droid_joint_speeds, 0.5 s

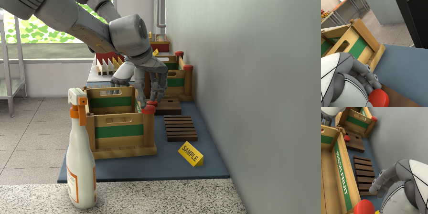R joints 27 74 -64 121 38 -32 29, 512 -298 962, 0 0 -100, 75 66 0, 50, tips 13 18 134, 26 83 135, 7 85 135, -11 44 66. L joints 57 31 -96 62 -55 55 69, 496 61 841, 0 1 -100, 67 75 0, 34, tips 14 -26 135, 26 -76 136, 7 -77 136, -11 -43 71. Torso joints 910. Base. Camera 229 -1401 1336, 26 91 -33, 96 -27 1

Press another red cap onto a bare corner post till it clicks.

[0.70, -0.10, -0.51, -0.38, 1.13, 0.22, -1.15, 0.51, 0.000, 0.000, 0.000, 0.000, 0.001, 0.000, 0.000, -0.002, 0.000, 0.000, 0.000, 0.006, 0.00, 0.01, 0.00, 0.01, 0.00, 0.00, 0.01, 0.85, 0.009, -0.078, -0.039, -0.006, 0.036, -0.014, -0.002, 0.033, -0.018, 0.000, 0.000, -0.006, 0.000, 0.000, 0.000, 0.000]
